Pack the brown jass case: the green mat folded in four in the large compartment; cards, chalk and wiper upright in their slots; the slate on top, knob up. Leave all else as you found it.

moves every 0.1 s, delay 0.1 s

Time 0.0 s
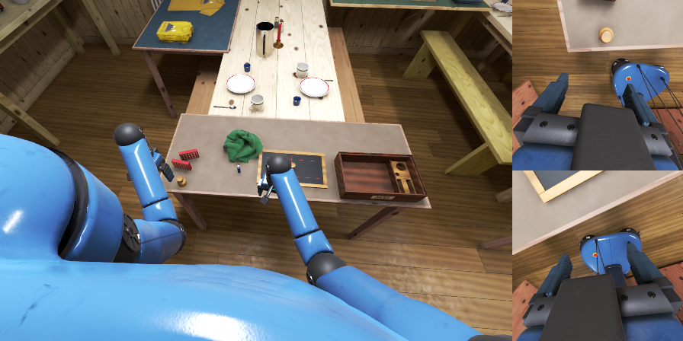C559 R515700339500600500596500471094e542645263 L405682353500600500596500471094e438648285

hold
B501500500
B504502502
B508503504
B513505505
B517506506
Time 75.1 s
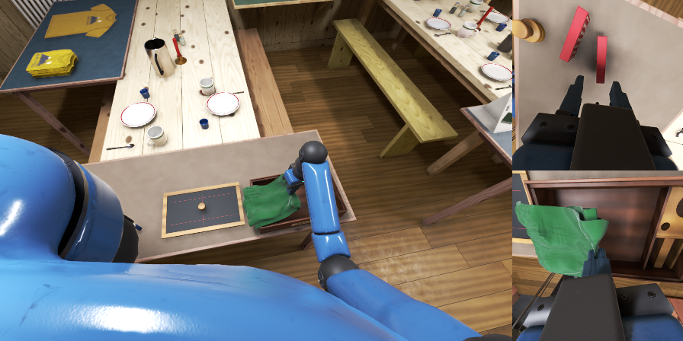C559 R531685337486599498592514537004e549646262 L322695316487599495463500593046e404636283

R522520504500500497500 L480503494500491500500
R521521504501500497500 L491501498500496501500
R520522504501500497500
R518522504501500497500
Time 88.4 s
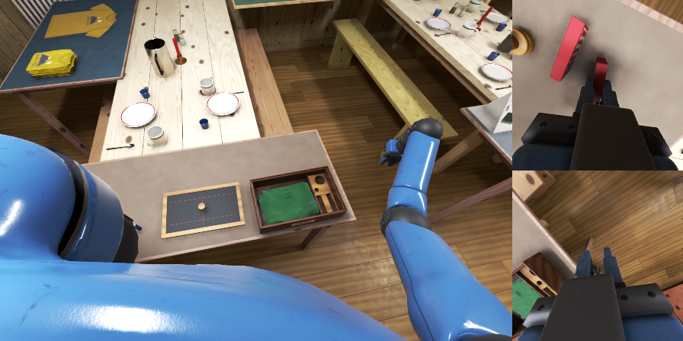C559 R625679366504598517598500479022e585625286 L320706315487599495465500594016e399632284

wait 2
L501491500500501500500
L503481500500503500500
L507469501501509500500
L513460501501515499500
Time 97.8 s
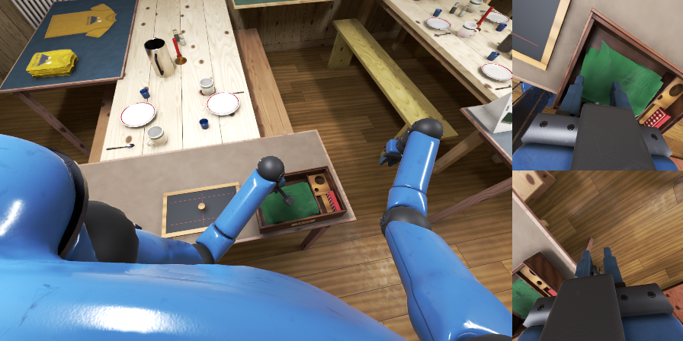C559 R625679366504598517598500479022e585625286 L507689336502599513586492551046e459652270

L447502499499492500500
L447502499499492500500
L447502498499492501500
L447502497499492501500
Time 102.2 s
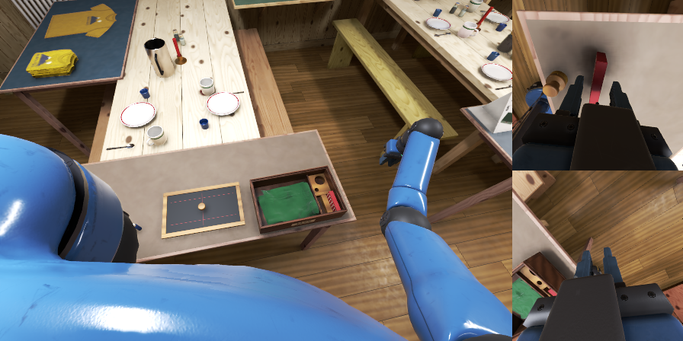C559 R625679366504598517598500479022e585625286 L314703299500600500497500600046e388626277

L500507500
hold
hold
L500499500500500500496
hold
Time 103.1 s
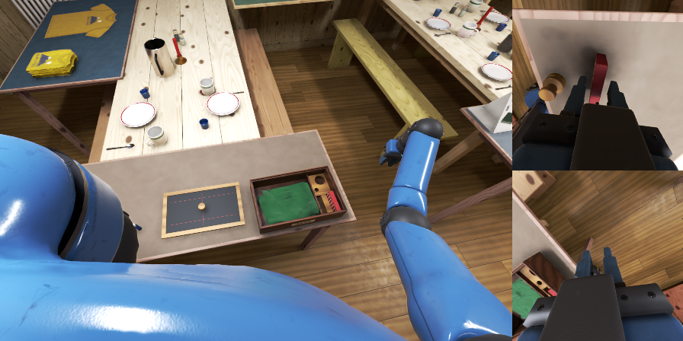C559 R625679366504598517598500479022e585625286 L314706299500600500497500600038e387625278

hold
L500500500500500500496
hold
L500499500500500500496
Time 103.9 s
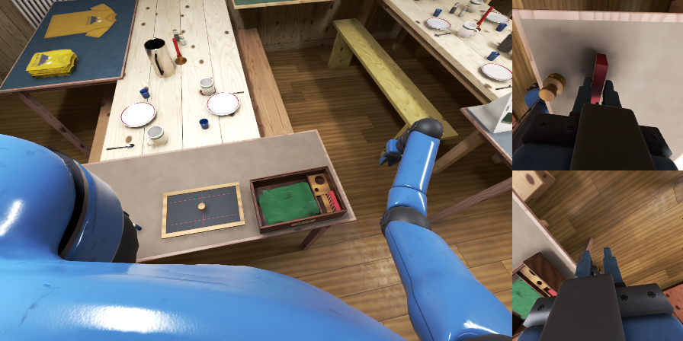C559 R625679366504598517598500479022e585625286 L314706299500600500497500600022e387625278

hold
L500500499500500500496
hold
L501500500500500500496
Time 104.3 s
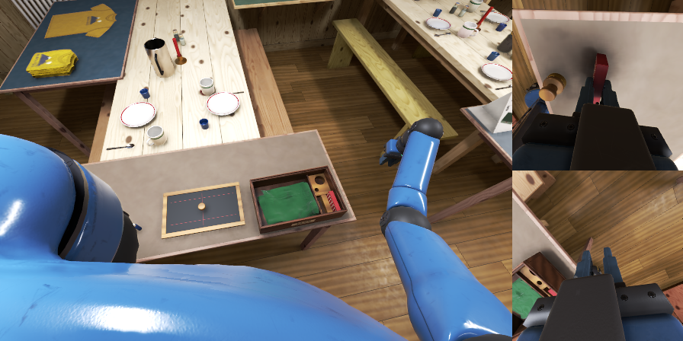C559 R625679366504598517598500479022e585625286 L313706299500600500497500600016e387625278

hold
L500500500500500500496
hold
hold
L501492500500501500500
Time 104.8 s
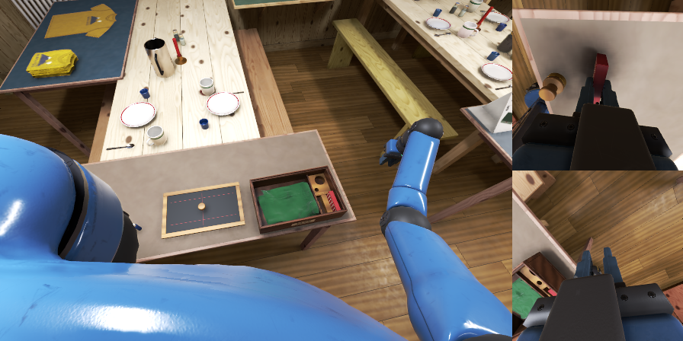C559 R625679366504598517598500479022e584625286 L314706299500600500497500600016e388625278

L503481500500502500500
L508469501500507500500
L513459502500512500500
L520455503500515500500
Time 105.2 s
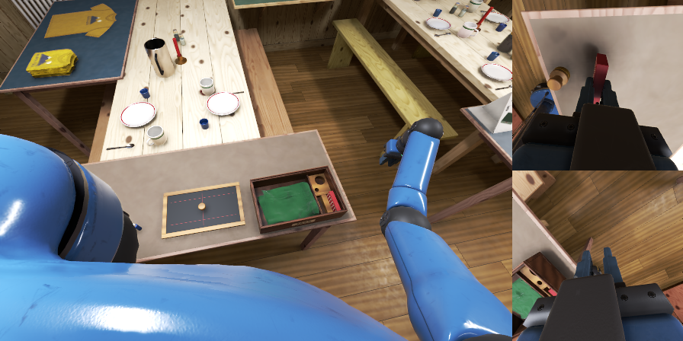C559 R625679366504598517598500479022e585625286 L316696299500600500505500600016e392629277

L526456506500515500500
L536467510500514499500
L544479513500512499500
L548491515500510501500
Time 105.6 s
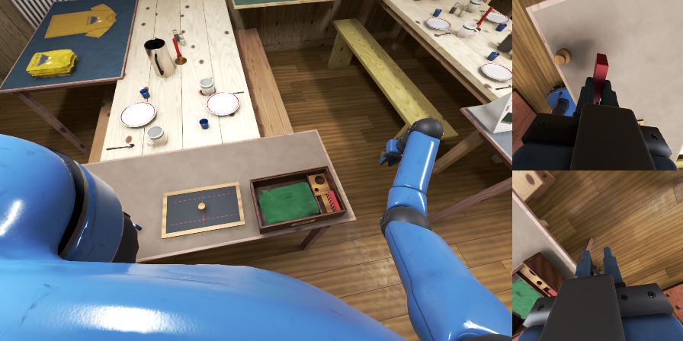C559 R625679366504598517598500479022e585625286 L329679302499600501526499597016e402637276

L550497517501508503500
L551501517502507504500
L551501517502507503500
L551501517502507503500
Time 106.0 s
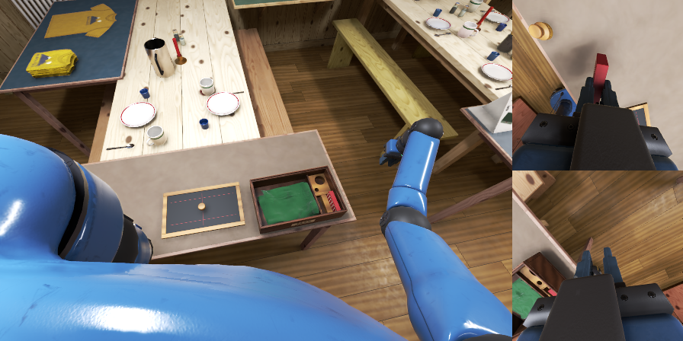C559 R625679366504598517598500479022e584625286 L351678310494600503537500593016e419646275

L550501517503507503500
L550502517503507502500
L550501516502507501500
L551501515501507500500
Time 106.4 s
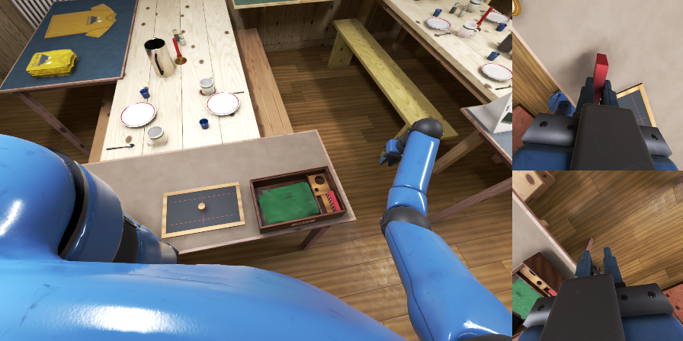C559 R625679366504598517598500479022e585625286 L373679317490599507547498588016e436651270

L551501515501507499500
L551502514501507499500
L552502513501507499500
L552501512501507498500
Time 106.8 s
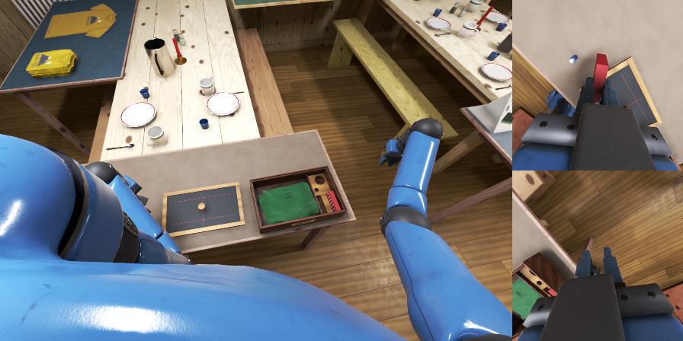C559 R625679366504598517598500479022e584625286 L395679323491599509556498583016e447652263

L552501512501507498500
L552501511501507498500
L552501511501507498500
L552501510500507497500
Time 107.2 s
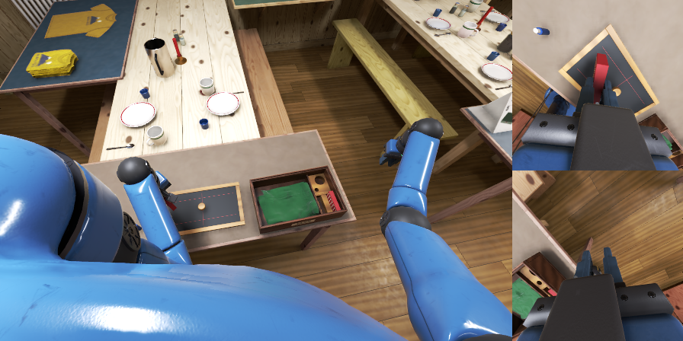C559 R625679366504598517598500479022e584625286 L418679328494599511565496576016e452652256

L553502509499507497500
L553501509499507497500
L553501508500507498500
L553501508500507498500
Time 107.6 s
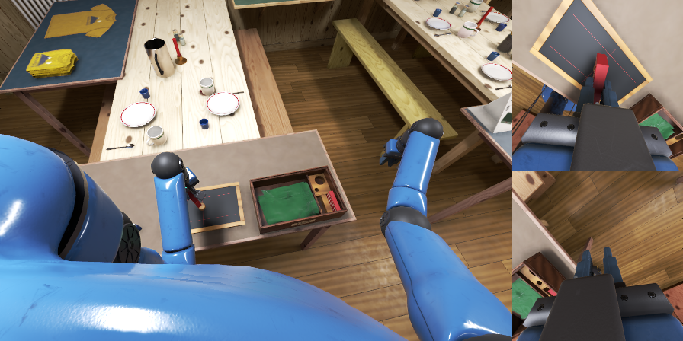C559 R625679366504598517598500479022e584625286 L441680332498599510572494569016e452652253

L553501507500507498500
L554501506500507497500
L554502506500507497500
L554501506500507498500
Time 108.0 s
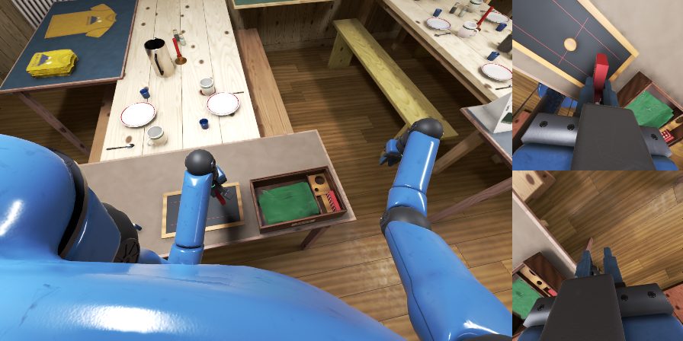C559 R625679366504598517598500479022e584625286 L464680335501599510579492561016e450653255

L554501505500507498500
L554501504499507498500
L554501503499507499500
L554501502499507499500
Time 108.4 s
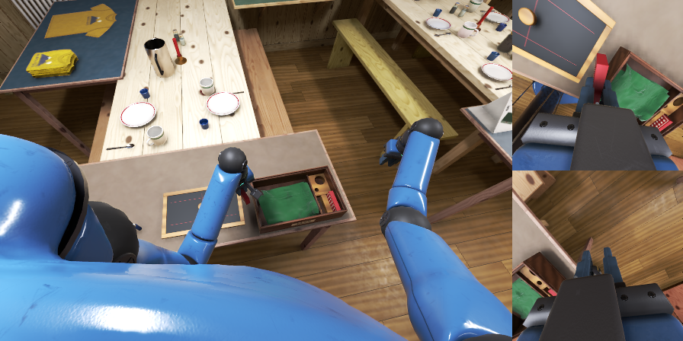C559 R625679366504598517598500479022e585625286 L488681336504599509585492552016e452653263

L554501501498507500500
L554500500497507501500
L554500500496507501500
L554501499496507502500
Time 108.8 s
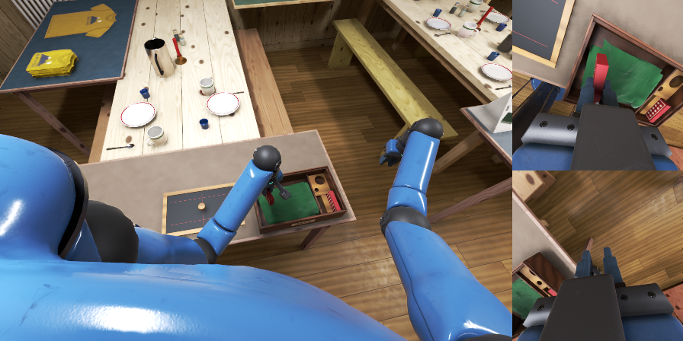C559 R625679366504598517598500479022e585625286 L511681336503600505590495543016e460651273

L554501499497506502500
L554500498498506502500
L554500498498507501500
L554500498499507500500
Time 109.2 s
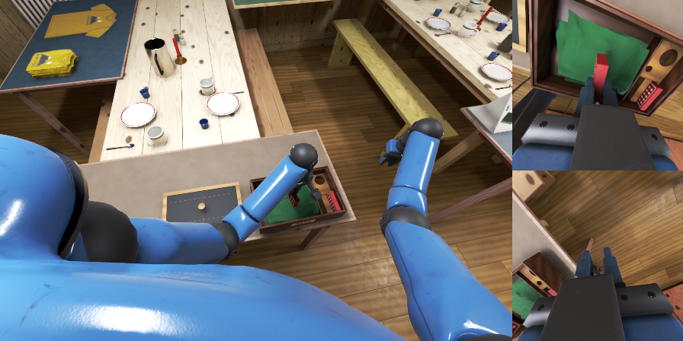C559 R625679366504598517598500479022e584625286 L534682335500600501594500534016e475646283

L553500498500507500500
L551500498500507500500
L547500499500506499500
L536499499500504499500
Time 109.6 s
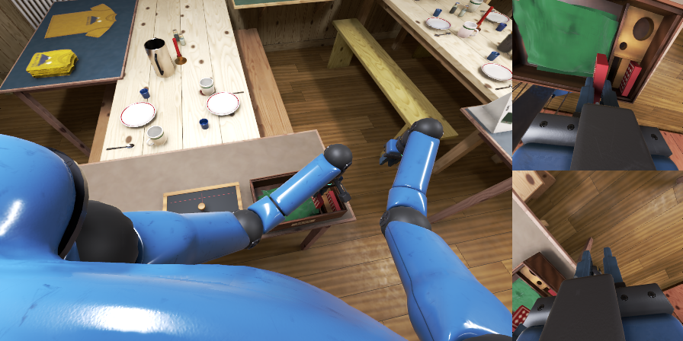C559 R625679366504598517598500479022e584625286 L556682334499600500597501524016e490638289

L524499499500503499500
L512499500
hold
hold
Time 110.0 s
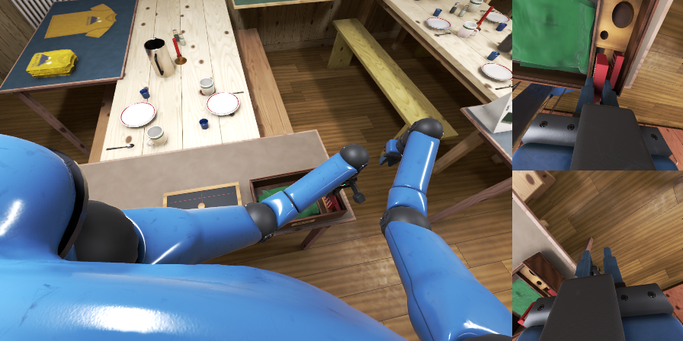C559 R624679366504598517598500479022e584625286 L565682334500600500598500521016e498632291

hold
hold
L500508500
L500516500
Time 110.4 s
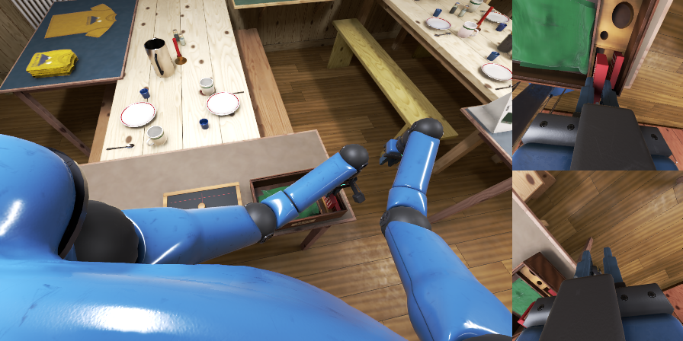C559 R625679366504598517598500479022e584625286 L565683334500600500598500521016e498632291

L500521498
L500522497
L500518497
L500513498
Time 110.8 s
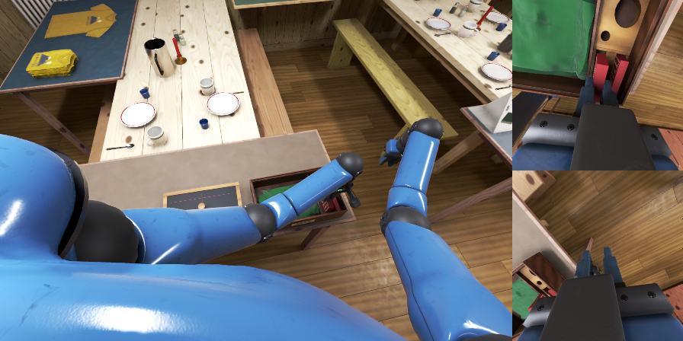C559 R625679366504598517598500479022e584625286 L565692333500600500598500521016e498633291

L500511499
L500510499
L500508500
L500507500
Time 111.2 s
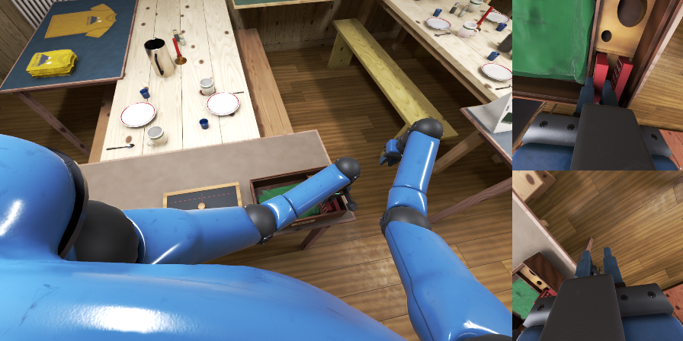C559 R625679366504598517598500479022e584625286 L566697333500600500598500521016e498633290

L500504500
hold
hold
L499504499
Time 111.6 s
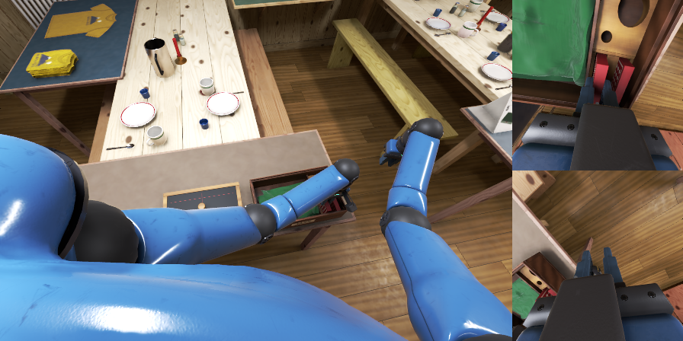C559 R625679366504598517598500479022e584625286 L566699333500600500598500521016e498633290

L499509499
L500510500
L501508500500500500510
L500505500500500500506
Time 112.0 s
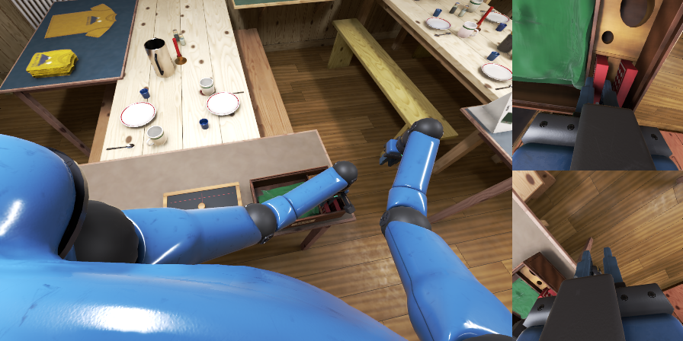C559 R625679366504598517598500479022e584625286 L566702333500600500598500521016e499633291

hold
hold
L500498500
L500492500
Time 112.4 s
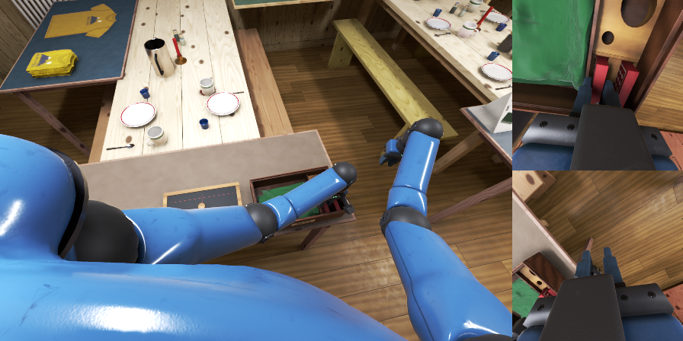C559 R625679366504598517598500479022e584625286 L566703333500600500598500521022e499632291

L499484499
L495478499
L489475499500500500520
L479473500
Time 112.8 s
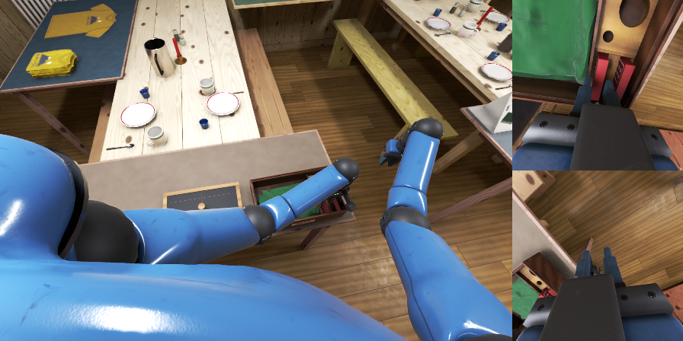C559 R624679366504598517598500479022e584625286 L564696333500600500598500521022e497634290

L469474502501501500500
L458484507501502501500
L450496511501502501500
L446502513501502501500
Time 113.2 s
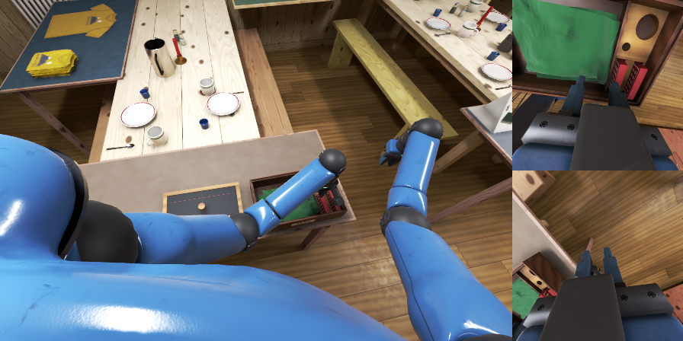C559 R625679366504598517598500479022e584625286 L549687335500600501598500519042e488640287

L446503513501503501500
L447503513501503500500
L446503512501503500500
L447503511501503501500
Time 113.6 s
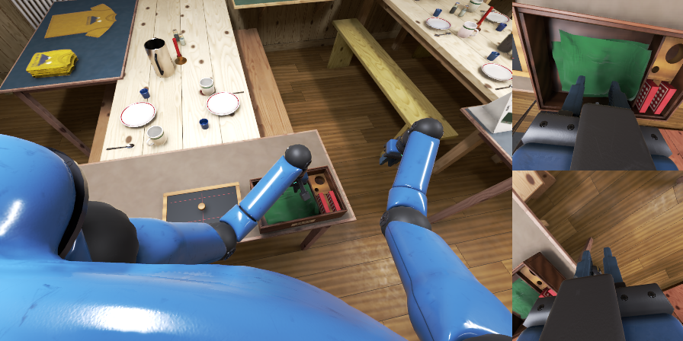C559 R625679366504598517598500479022e584625286 L526688341501600503599499515042e473647283

L447503510501502501500
L446503508501502501500
L446503506501503501500
L446503503502503501500
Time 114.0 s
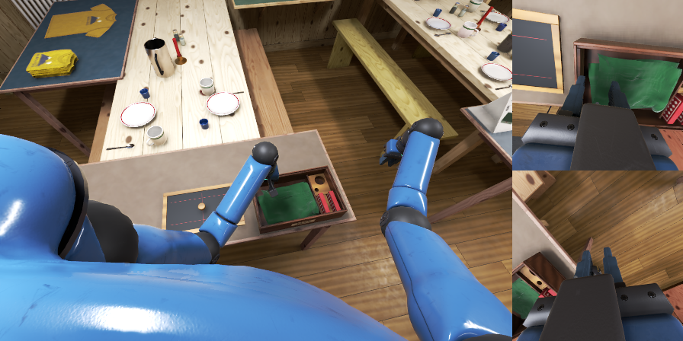C559 R625679366504598517598500479022e584625286 L502689344500600504599499511042e462650277

L446503501502503500500
L446502500501503500500
L446502499501502501500
L446503496502502501500
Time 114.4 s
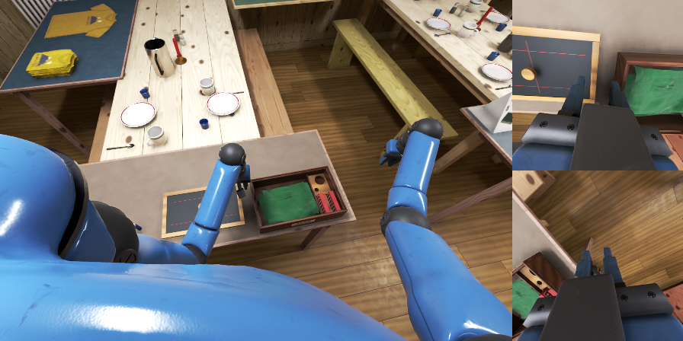C559 R625679366504598517598500479022e585625286 L478690345501600506600499507042e454652269

L446503494502503501500
L446503492501503501500
L446503491501503501500
L447503489501503501500
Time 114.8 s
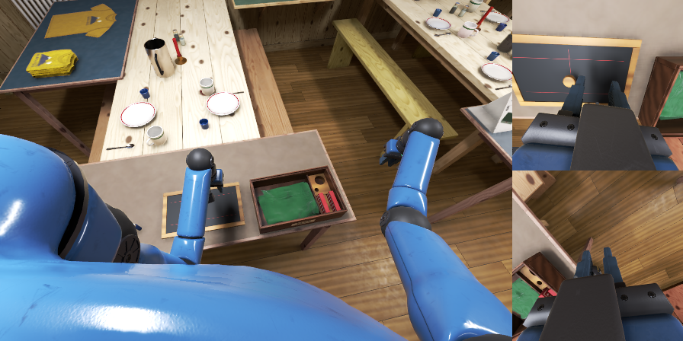C559 R625679366504598517598500479022e585625286 L455692342501600508600499502042e450653260

L448503487501502501500
L448503484502502501500
L448503483502503501500
L449503481501503501500
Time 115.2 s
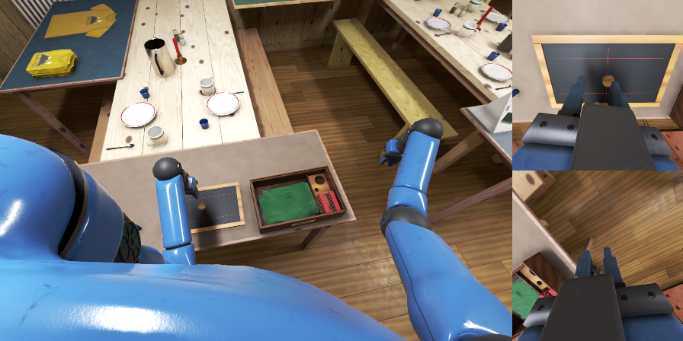C559 R625679366504598517598500479022e585625286 L432693335501599510600499498042e452652255

L450503479501502501500
L450503478501502501500
L451503477501503501500
L451503476501503501500
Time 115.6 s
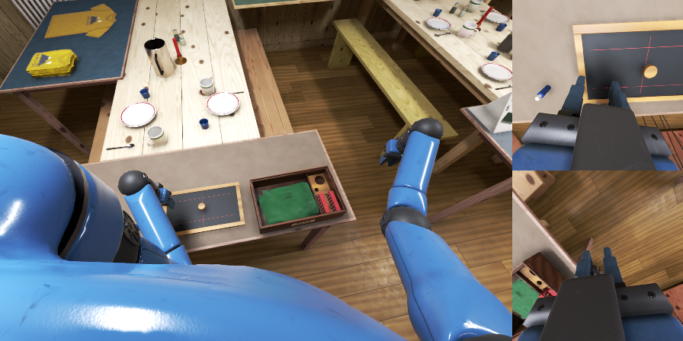C559 R625679366504598517598500479022e584625286 L410694326501599512600499494042e454652254

L451503476501502501500
L453502477500502501500
L456502478500502501500
L466502483500502500500
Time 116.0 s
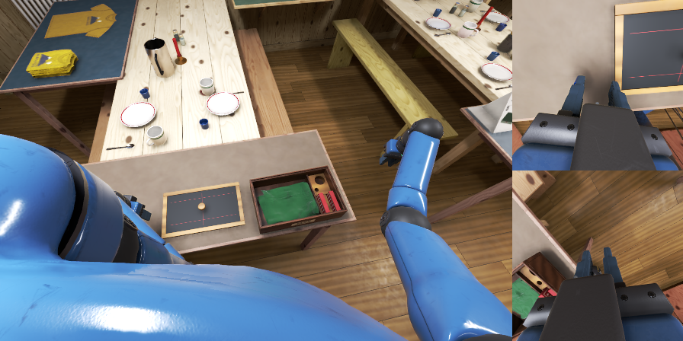C559 R625679366504598517598500479022e584625286 L390695315501599514600500490042e452653259

L477501489500501500500
L489500495
L496500499500500501500
hold
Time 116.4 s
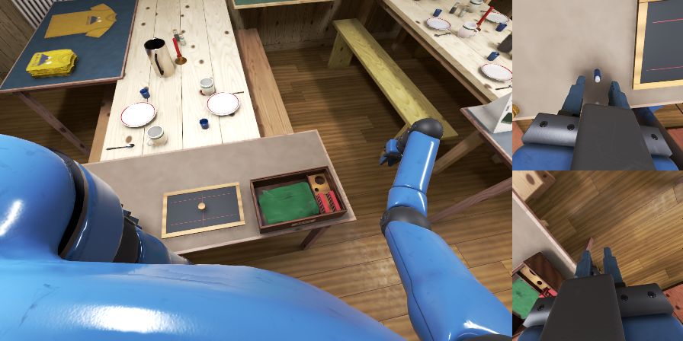C559 R625679366504598517598500479022e585625286 L382696311502599514599500489042e448653262

hold
L501506500
L501512500
L500515501
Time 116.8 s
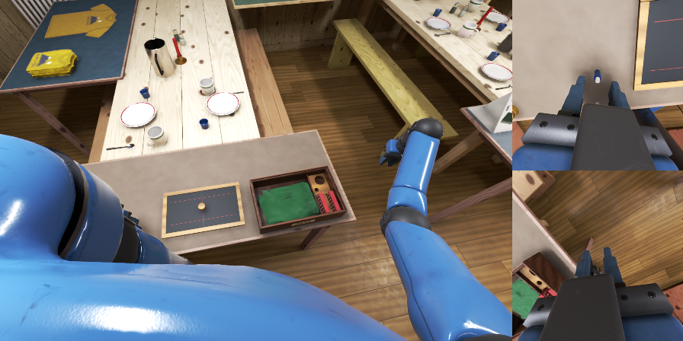C559 R625679366504598517598500479022e584625286 L382698311502599514599500489042e448653262

L500515501
L500516500
L500516500
L500514500
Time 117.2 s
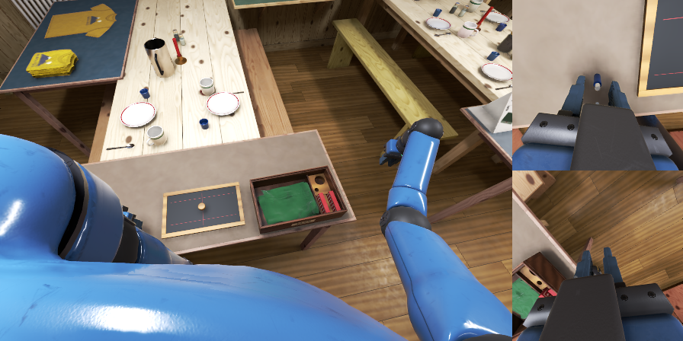C559 R625679366504598517598500479022e584625286 L382705311502599514599500489042e449653261

L500511500
L500507499
hold
hold
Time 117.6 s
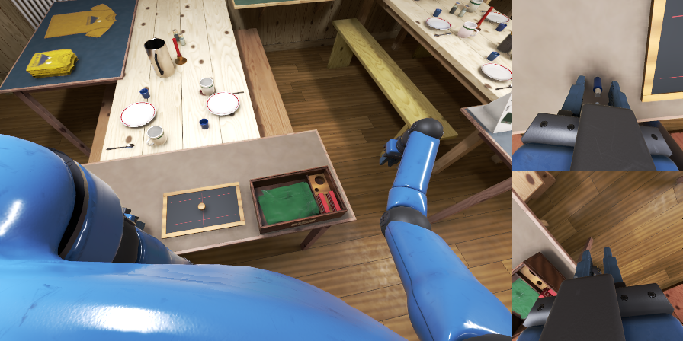C559 R625679366504598517598500479022e585625286 L382709311501599514599500489042e449653261

L500499500500500500497
hold
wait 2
L500500500500500500497
hold
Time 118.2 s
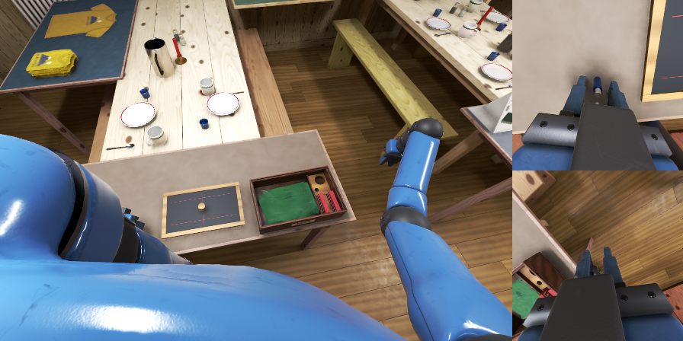C559 R625679366504598517598500479022e585625286 L382709311501599514599500489039e449653261

L500500500500500500497
hold
L500500500500500500497
hold
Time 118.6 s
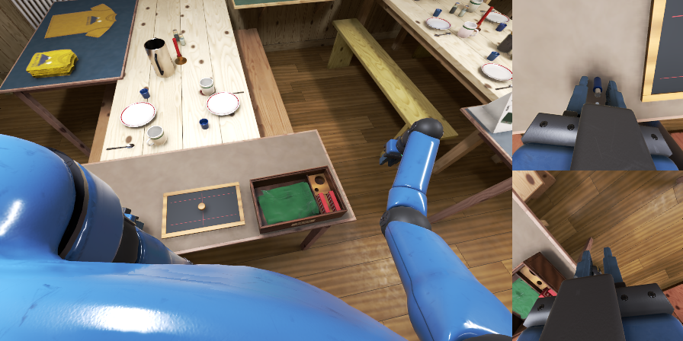C559 R625679366504598517598500479022e584625286 L382709311501599514599500489033e449653261

L500499500500500500497
hold
L500500500500500500497
hold
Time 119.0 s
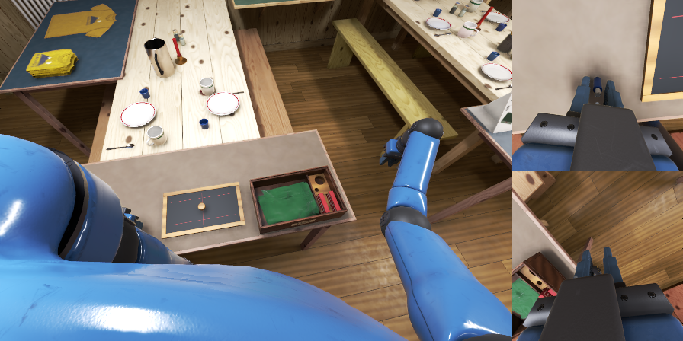C559 R625679366504598517598500479022e585625286 L382709311501599514599500489027e449653261

L500500499500500500497
hold
L500500500500500500497
hold
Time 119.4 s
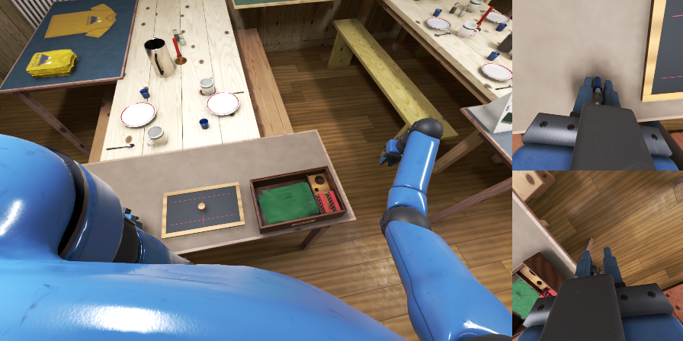C559 R625679366504598517598500479022e585625286 L382709311501599514599500489021e449653261

L500499500500500500497
hold
L500500500500500500497
hold
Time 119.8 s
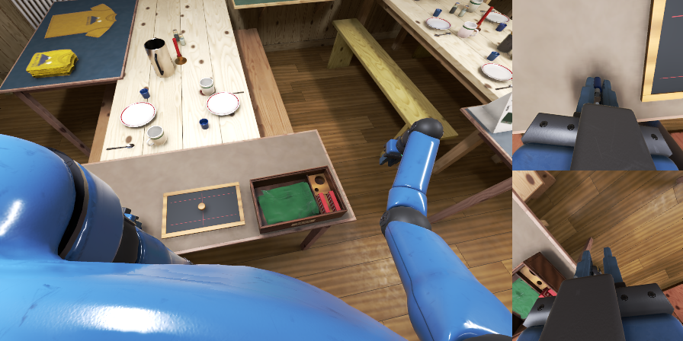C559 R625679366504598517598500479022e585625286 L382709311501599514599500489014e449653261

L500500500500500500497
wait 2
L501491500500501500500
L503480500500503500500
L508468502500507500500
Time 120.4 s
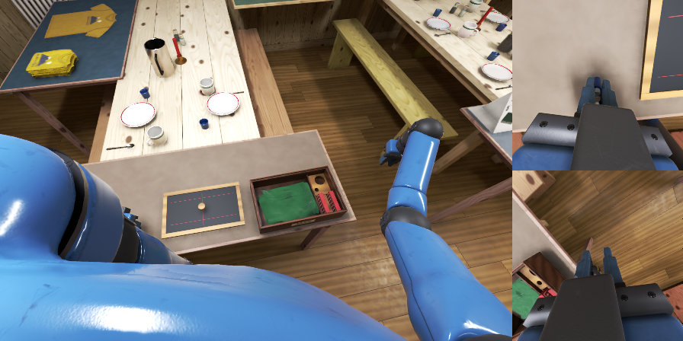C559 R625679366504598517598500479022e585625286 L382706311501599514599500488013e449653261

L514459503500511500500
L520455506500514500500
L526457511500515500500
L534468518501514501500
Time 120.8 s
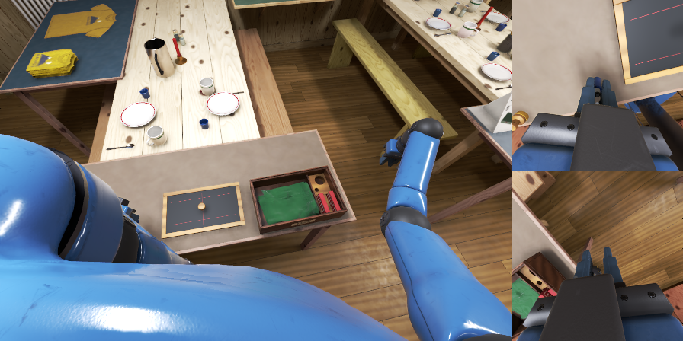C559 R625679366504598517598500479022e584625286 L389689314503599513596501471013e449653261

L541481524502512501500
L546492527501510500500
L546499529500509499500
L546502530499509498500
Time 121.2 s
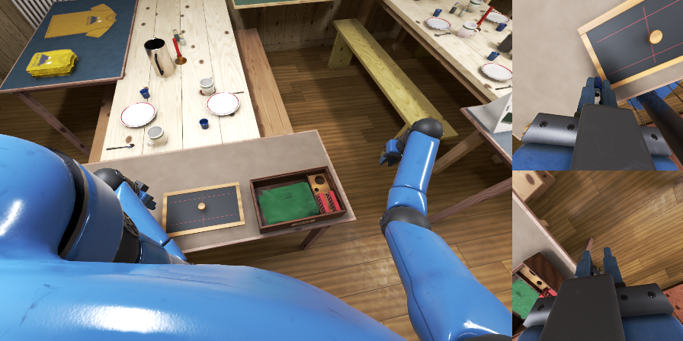C559 R625679366504598517598500479022e584625286 L407681324504599514589503455013e452653259

L546502530499509498500
L547502530499508498500
L548502528500508499500
L549501526501509499500
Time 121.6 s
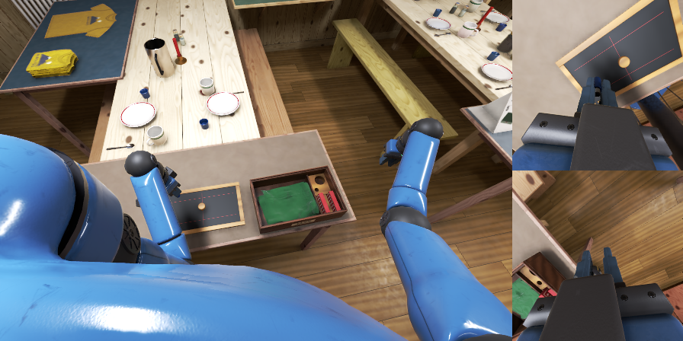C559 R625679366504598517598500479022e585625286 L427682337507599511583500444013e450653260

L550501524501509499500
L550502522500509499500
L551502521500509499500
L552502519500509499500
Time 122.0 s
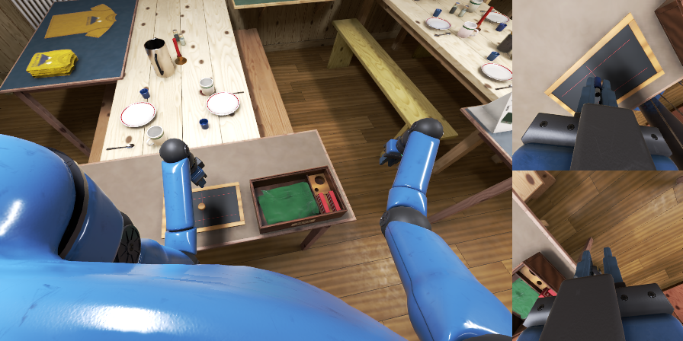C559 R625679366504598517598500479022e584625286 L448683347509599510575500433013e450652265

L553501517501509500500
L554501515501508500500
L554502512500508499500
L554502510500509499500
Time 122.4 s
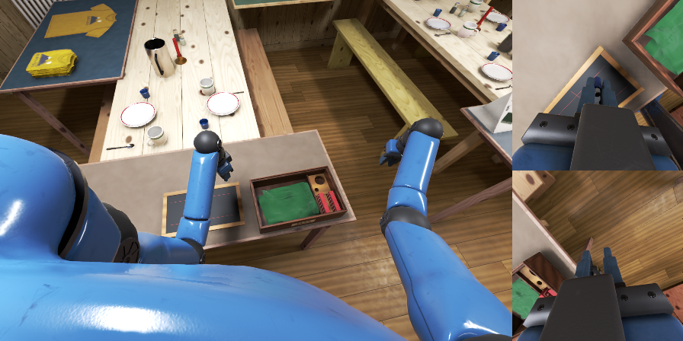C559 R625679366504598517598500479022e584625286 L471683354510599509565501424013e452652273

L554501509500509499500
L555501507500509499500
L555501505500509499500
L555502502500509500500
